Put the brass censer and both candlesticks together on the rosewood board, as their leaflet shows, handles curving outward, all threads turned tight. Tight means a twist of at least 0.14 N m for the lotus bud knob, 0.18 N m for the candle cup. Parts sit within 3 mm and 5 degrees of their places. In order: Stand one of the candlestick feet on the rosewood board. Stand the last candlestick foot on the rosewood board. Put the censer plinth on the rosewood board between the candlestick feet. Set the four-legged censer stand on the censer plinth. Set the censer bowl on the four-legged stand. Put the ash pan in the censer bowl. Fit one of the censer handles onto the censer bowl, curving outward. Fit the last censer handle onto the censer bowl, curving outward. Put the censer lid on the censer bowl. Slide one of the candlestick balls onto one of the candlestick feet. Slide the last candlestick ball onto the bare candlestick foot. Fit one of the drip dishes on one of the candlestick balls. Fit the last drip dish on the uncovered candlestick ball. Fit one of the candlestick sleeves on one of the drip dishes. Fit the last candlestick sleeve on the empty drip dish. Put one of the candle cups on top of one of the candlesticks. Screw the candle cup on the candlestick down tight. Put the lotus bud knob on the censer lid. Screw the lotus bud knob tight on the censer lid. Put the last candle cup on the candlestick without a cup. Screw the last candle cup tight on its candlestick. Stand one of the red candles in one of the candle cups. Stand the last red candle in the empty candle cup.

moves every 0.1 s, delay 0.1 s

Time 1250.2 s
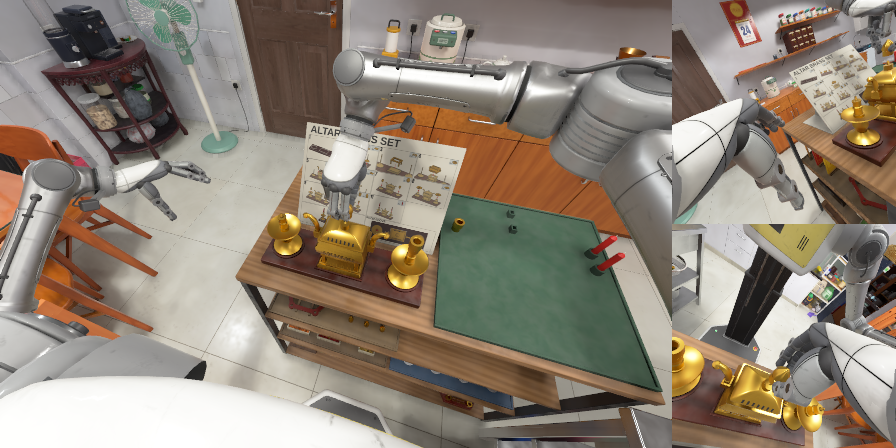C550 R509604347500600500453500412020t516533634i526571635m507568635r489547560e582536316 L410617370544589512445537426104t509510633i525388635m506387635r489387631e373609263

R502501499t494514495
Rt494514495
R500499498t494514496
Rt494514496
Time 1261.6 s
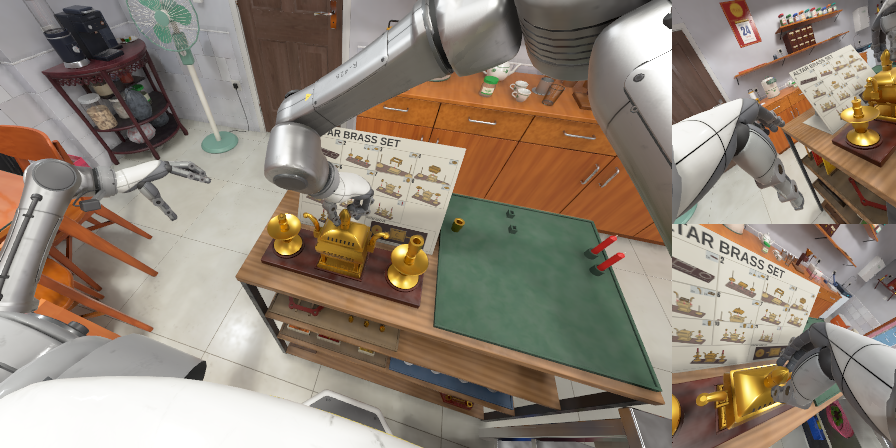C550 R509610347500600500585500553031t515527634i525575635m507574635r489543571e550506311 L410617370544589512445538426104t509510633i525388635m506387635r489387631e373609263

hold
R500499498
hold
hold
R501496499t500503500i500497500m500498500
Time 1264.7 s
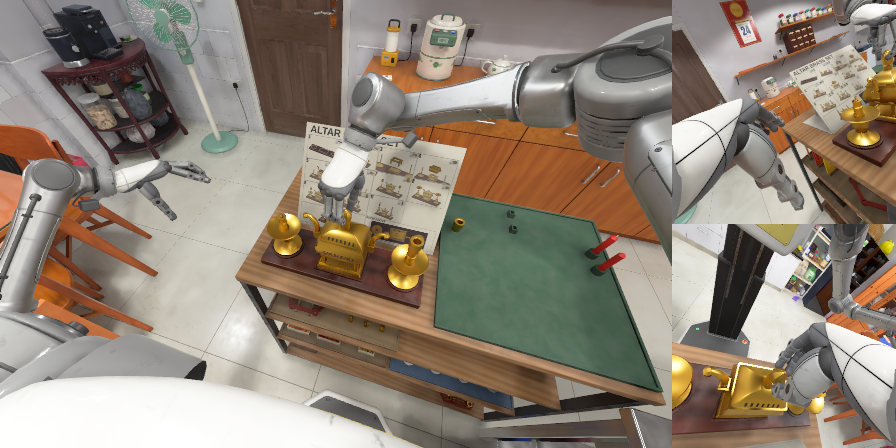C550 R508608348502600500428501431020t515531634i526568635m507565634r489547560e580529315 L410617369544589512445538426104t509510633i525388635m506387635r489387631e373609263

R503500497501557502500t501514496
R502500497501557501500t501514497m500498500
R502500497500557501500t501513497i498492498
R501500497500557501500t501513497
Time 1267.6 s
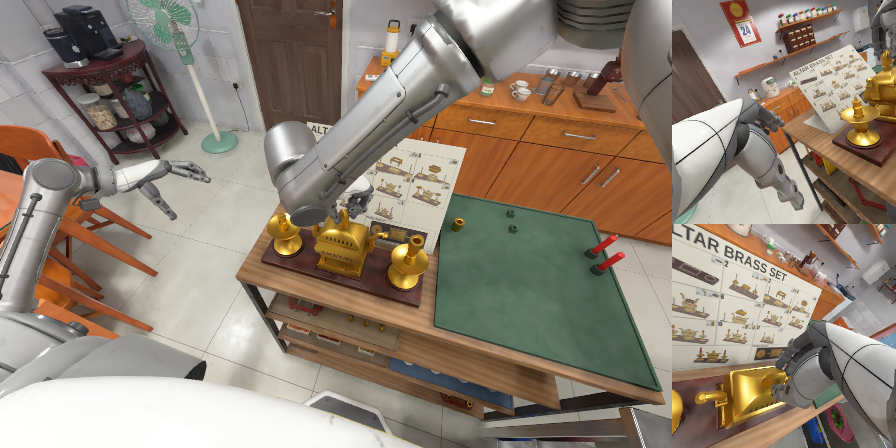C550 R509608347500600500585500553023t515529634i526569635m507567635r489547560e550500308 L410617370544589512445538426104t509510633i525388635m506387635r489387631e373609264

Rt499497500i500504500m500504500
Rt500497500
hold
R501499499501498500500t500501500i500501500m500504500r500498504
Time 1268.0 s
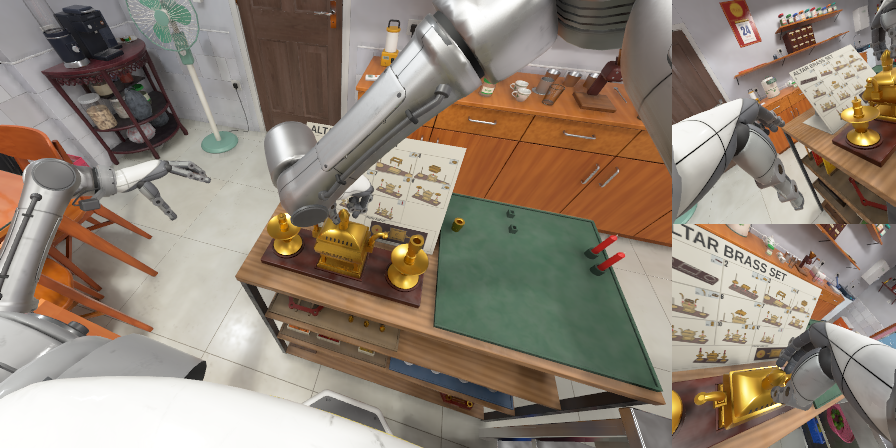C550 R509608347500600500585500553030t514526634i526573635m507571635r489547560e550500308 L410617370544589512445537426104t509510633i525388635m506387635r489387631e373609263

R501499499501487500500r500499505
R501499499500474500500r500499506
R501499499500460500500r500499506
R501499499500449501500
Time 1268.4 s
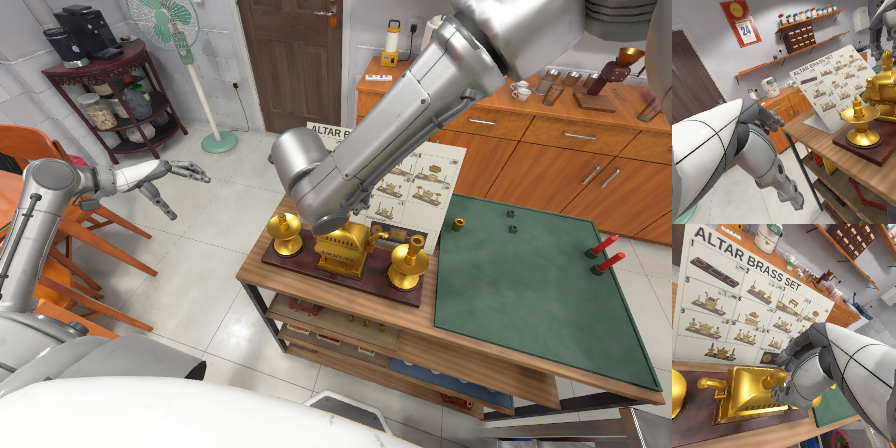C550 R509608348501600500568500573031t515527634i526574635m507574635r489545566e553499307 L410617370544589512445538426104t509510633i525388635m506387635r489387631e373609263

R502500498500444501500r500498503e551500499
R502500498500443501500r500499502
R501500498500443501500e557510497
R501499499500443501500
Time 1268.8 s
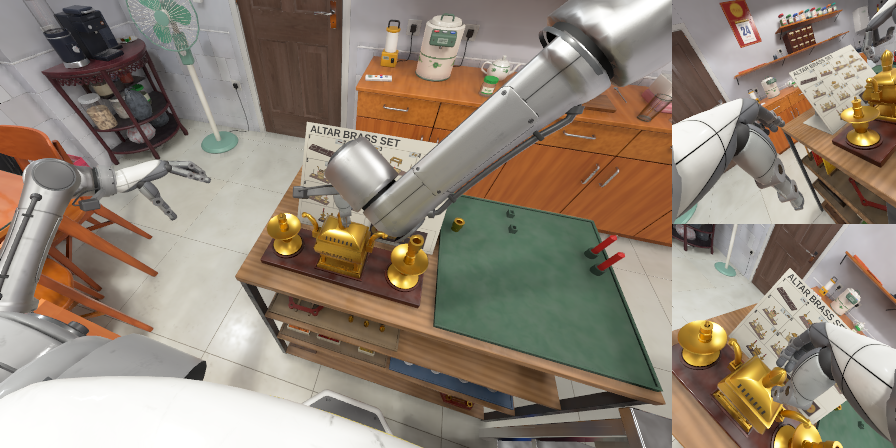C550 R508608348501600500494500600031t515527634i526574635m507574635r489543571e572498307 L410617370544589512445538426104t509510633i525388635m506387635r489387631e373609264

R501499499500443501500
R501499499499443501500
R501499499499443501500
R500498499499443502500
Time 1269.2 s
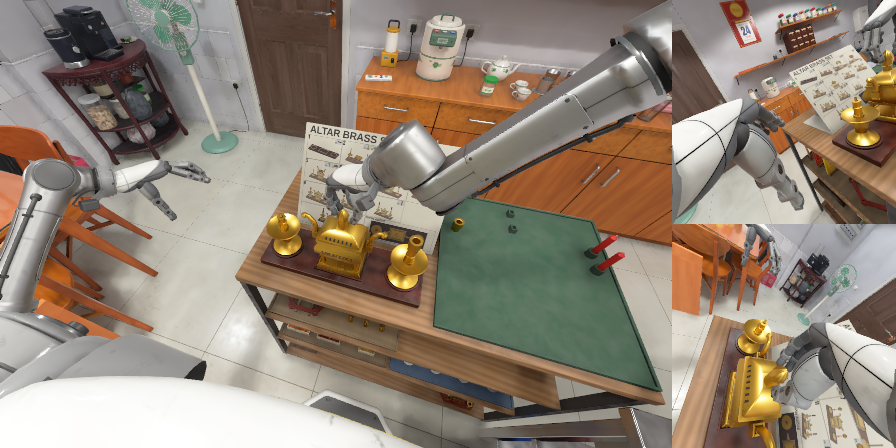C550 R508608348502600500422501563031t515527634i526574635m507574635r489543571e589502304 L410617370544589512445538426104t509510633i525388635m506387635r489387631e372609263

R500498499499443502500e486509509
R501499499499443501500
R503500499499443500500
R501499498499443500500
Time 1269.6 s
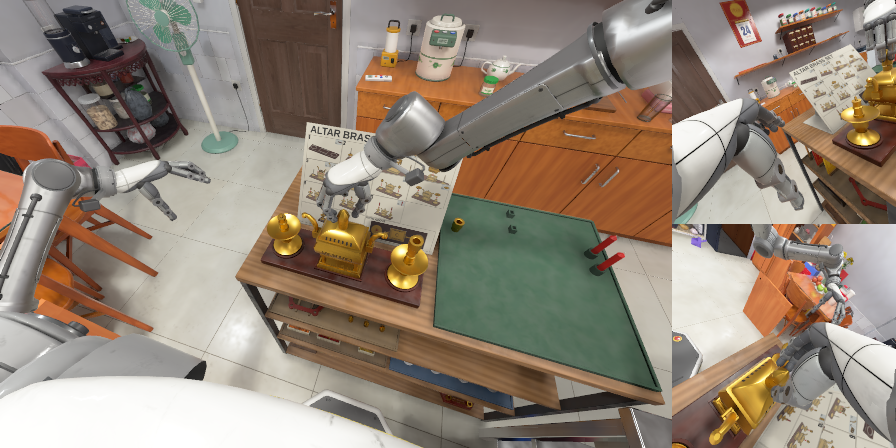C550 R508608348500600501401500484031t515527634i526574635m507574635r489543571e585504307 L410617370544589512445537426104t509510633i525388635m506387635r489387631e373609263

R500499498499443500500e460530518
R500499498499444499500e461536517
R500499498499444499500e465542515
R501500498500443499500e459537512
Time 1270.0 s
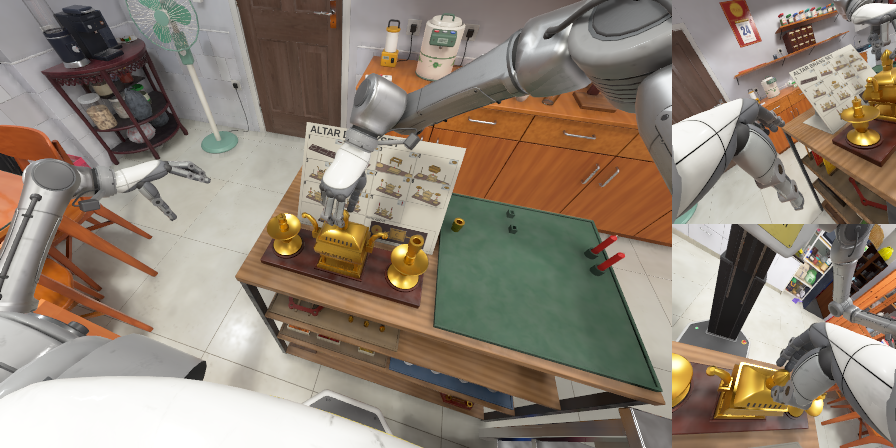C550 R508608347499600501445500416031t515527634i526574635m507574635r489543571e571515314 L410617370544589512445537426104t509510633i525388635m506387635r489387631e373609263

R502500499500444498500
R500499498500444498500
R499498497500443498500
R500499497500443498500
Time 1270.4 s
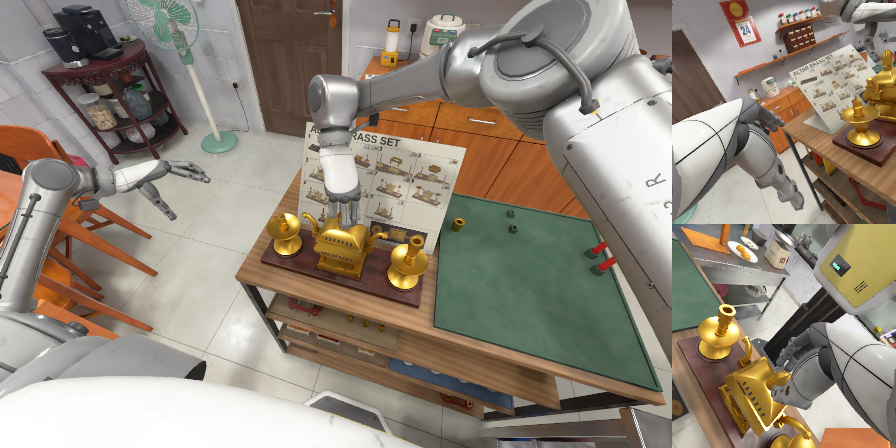C550 R508608347499600500524501403031t515527634i526574635m507574635r489543571e555524316 L410617369544589512445537426104t509510633i525388635m506387635r489387631e373609263

R501498498500443499500e475493495
R501498498500443499500t500501500e489494497
R502499498501443499500
R501499498501443499500t500502500e499482495
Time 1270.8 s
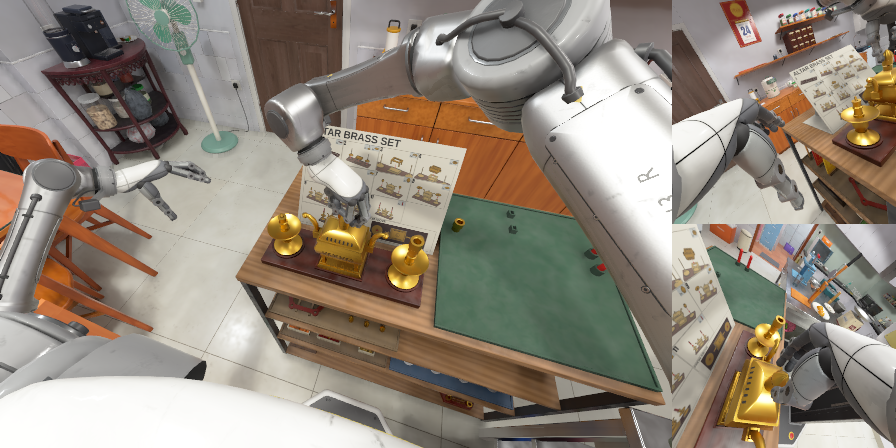C550 R509609347499600500588501453032t515526634i526574635m507574635r489543571e546520314 L410617370544589512445537426104t509510633i525388635m506387635r489387631e373609263

R500498498501443499500
R500498499501445499500
R501498499500454499500t500503500
R501498498500465500500
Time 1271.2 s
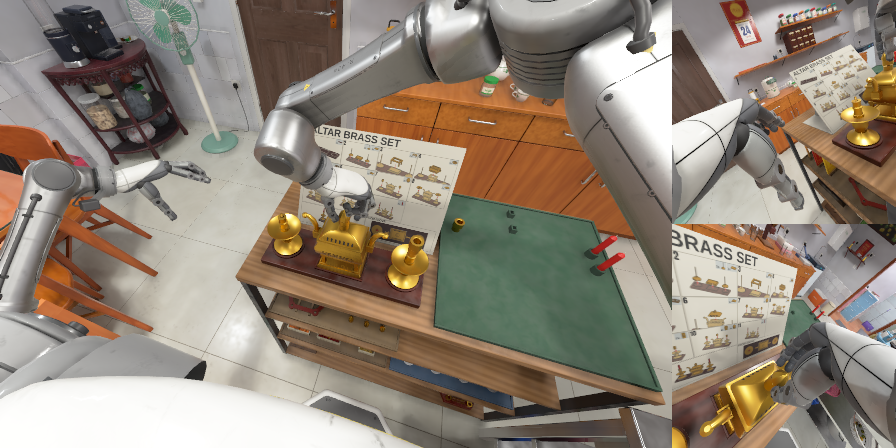C550 R509608347500600500595500531032t515526634i526574635m507574635r489543571e549510312 L410617370544589512445538426104t509510633i525388635m506387635r489387631e373609263

R501499498500480500500
R501498499
hold
Rt500502499
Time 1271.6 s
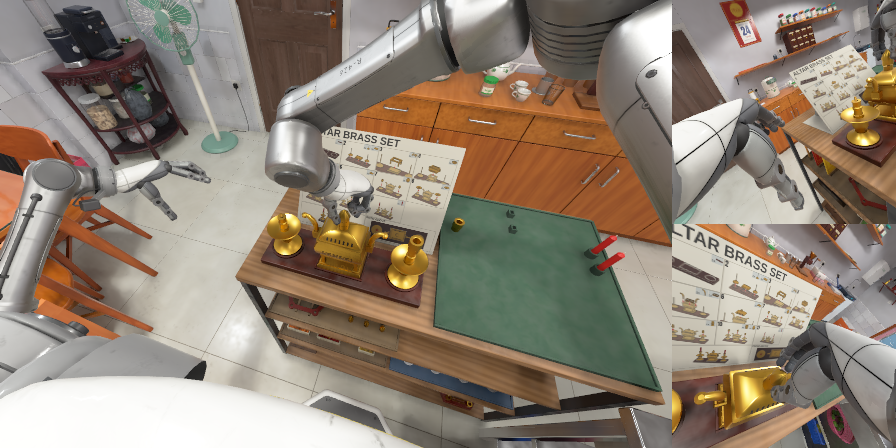C550 R509608347500600500585500553031t515527635i526574635m507574635r489543571e551506311 L410617370544589512445537426104t509510633i525388635m506387635r489387631e373609263

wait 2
R500499498i500499500m500499500
Rt500501500i500496500m500495500
Rt500499500i500496500
R500499499t500499500i500496500m500495500
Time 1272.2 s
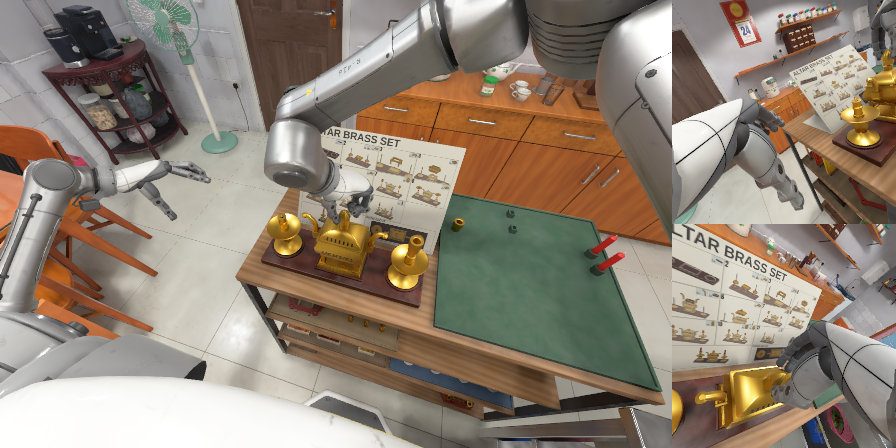C550 R508608347500600500585500553029t515528634i526573635m507573635r489543571e551506311 L410617370544589512445537426104t509510633i525388635m506387635r489387631e373609263

Ri500496500m500495500
Ri500496500m500495500
Ri500495500m500498500
Rt500503500i500499500
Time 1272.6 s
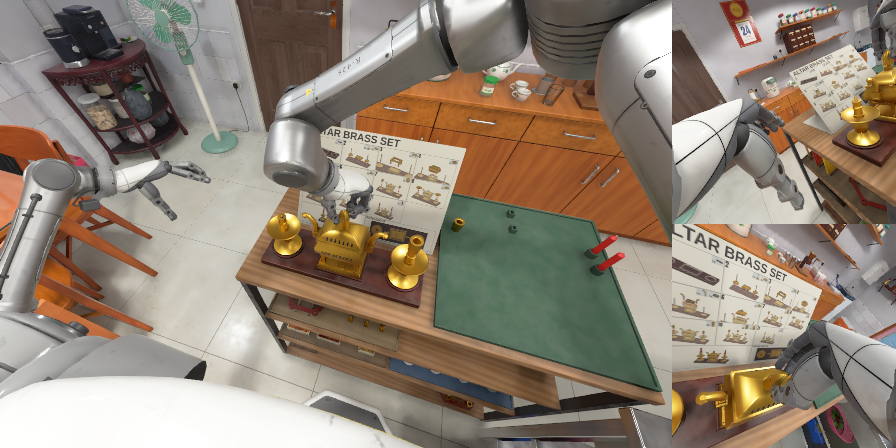C550 R508608347500600500585500553024t515526634i526567636m507566636r489543571e551506311 L410617370544589512445537426104t509510633i525388635m506387635r489387631e373609263

R500500498t501507499i499498499m500498499r500500499
R500501498500502500500t501511498i499497498m499496498r500500497
R501501498500512500500t500509498i499496498
R501500498501526500500t501510498i499494499m500494498r500500497
R501500499501541500500t500511498i499493499m500494498r500500497
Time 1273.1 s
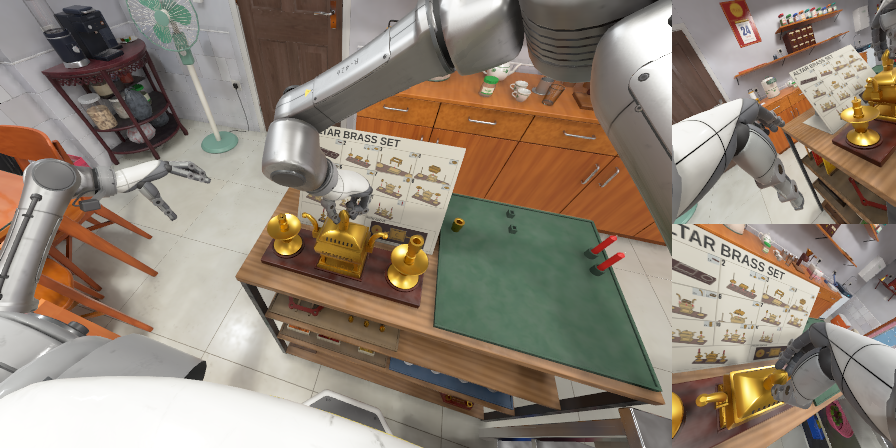C550 R508608347500600500588500547022t515529634i525567635m506566635r489544568e550507311 L410617370544589512445538426104t509510633i525388635m506387635r489387631e373609263

R501500499500551500500t500513497i499492498m500494498r500500497
R501501499500556500500t500514497m500494498r500500497
R501501499500557500500t500514497r500501497
R501501499500557501500t500514497r500501497
